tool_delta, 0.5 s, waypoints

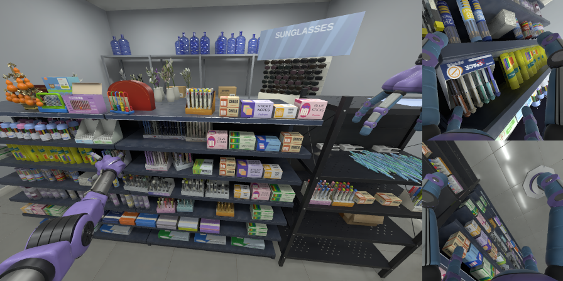R 586 158 423, 0 100 0, -99 0 -16, 195, tips 0 -110 179, 109 0 179, 0 109 179, -109 0 179. L -678 540 755, -68 41 61, -50 36 -79, 195, tips 0 110 179, 110 0 179, 0 -111 178, -110 0 179. Camera 1562, 0 43 90, 100 0 0

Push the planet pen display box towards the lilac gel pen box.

R500500500 L500503496496498498500t500501499i500500499m499502501r501500500
